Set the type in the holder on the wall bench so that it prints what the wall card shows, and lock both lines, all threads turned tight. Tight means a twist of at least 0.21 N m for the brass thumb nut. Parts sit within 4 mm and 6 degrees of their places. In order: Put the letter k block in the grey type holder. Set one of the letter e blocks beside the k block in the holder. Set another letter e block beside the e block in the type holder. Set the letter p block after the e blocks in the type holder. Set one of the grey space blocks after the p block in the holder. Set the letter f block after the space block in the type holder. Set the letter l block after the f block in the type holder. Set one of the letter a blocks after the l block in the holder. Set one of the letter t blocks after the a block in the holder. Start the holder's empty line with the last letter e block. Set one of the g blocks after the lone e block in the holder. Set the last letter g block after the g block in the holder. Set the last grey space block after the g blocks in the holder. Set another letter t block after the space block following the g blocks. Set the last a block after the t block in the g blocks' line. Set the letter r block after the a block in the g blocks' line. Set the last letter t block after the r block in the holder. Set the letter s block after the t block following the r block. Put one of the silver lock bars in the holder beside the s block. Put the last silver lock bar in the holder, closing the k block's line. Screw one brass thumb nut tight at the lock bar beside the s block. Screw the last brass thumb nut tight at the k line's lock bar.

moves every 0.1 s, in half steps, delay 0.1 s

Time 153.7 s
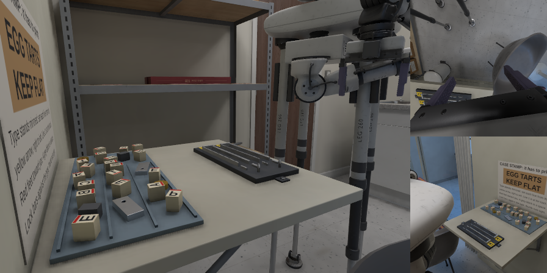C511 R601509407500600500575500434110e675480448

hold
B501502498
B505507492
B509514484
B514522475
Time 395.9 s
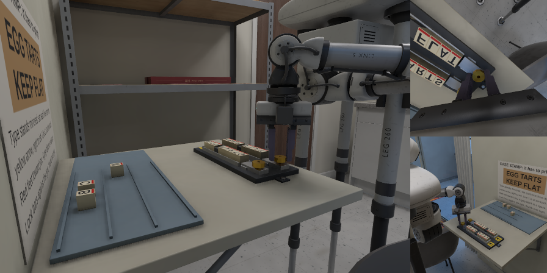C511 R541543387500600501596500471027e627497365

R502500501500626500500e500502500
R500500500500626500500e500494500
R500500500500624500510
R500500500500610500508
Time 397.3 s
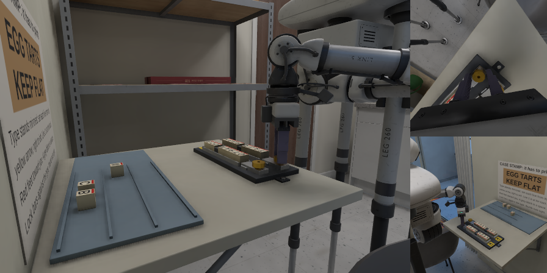C511 R541543387500600501492501400035e626500365

R500500500500388500500
R500500500500378500500
R500500500500376500500e508456509
R500500500500374500500
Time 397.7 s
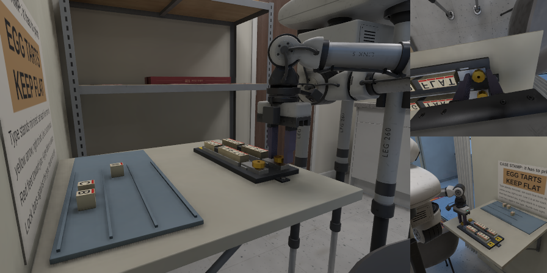C511 R541543387500600500562500421035e628494365

R500500500500374500500
R500500500500374500500
R500500500500374500500
R500500500500374500500
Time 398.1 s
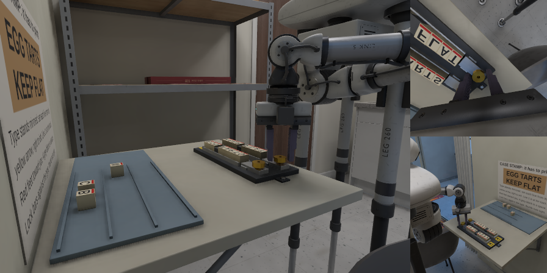C511 R541543387500600500600500498035e628485367

R500500500500374500500
R500500500500376500500
R500498500500376500500
R500498500500374500500e503486505
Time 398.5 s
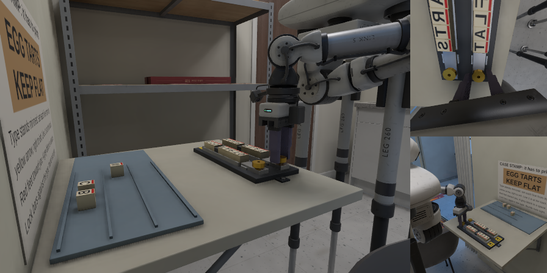C511 R541543387501600500564499577035e628477370

R500500500500374500500
R500502500499374502500e502506501
R500500500500374500500e502500501
R500500500500374500500e500502500
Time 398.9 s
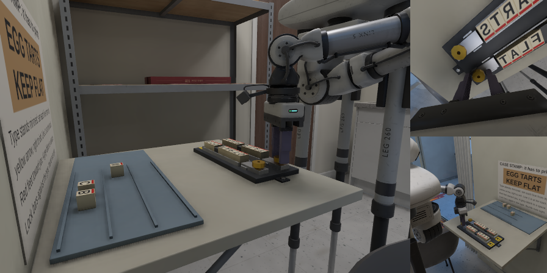C511 R541543387501600500481500598035e629473371

R500500500500376500500e502500501
R500500500500376500500e501508498
R500500500500374500500e501506498
R500500500500374500500e497492503
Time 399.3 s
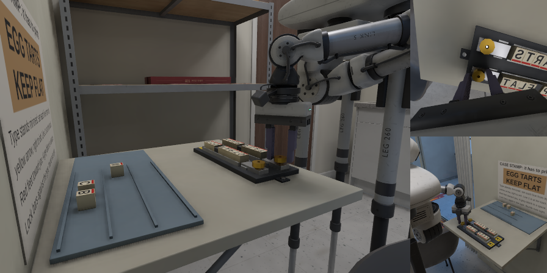C511 R541543387500600501412500548035e629474371

R500500500500374500500e498500501
R500500500500374500500e499490504
R500500500500378500487
R500500500501394498500e495468511
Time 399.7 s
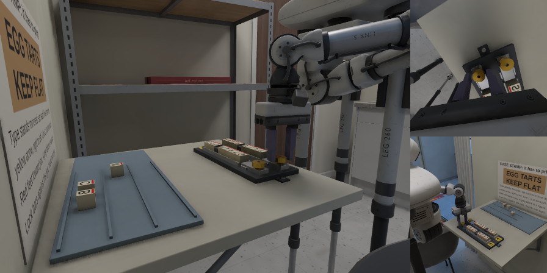C511 R541543387500600501408500461035e629474371

R500500500501418498500e499504498
R500500500500454500500e500522492
R500500500500490500500
R500500500500528500500
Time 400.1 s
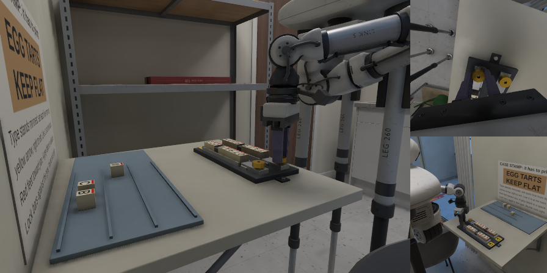C511 R541543387500600501445501417028e629472372

R500500500500558500500
R500500500500590500491
R500500500500612500500e503548484
R500500500500622500500
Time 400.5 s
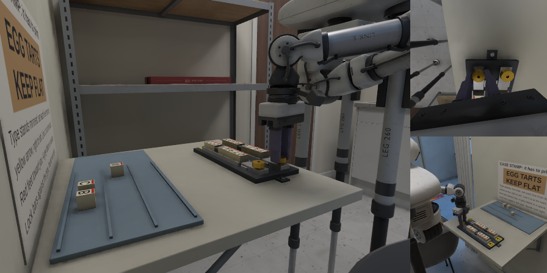C511 R541543387500600501419501442027e629476370

R500500500500626500500e499528491
R500500500500626500500
R500500500500626500500
R500500500500626500500
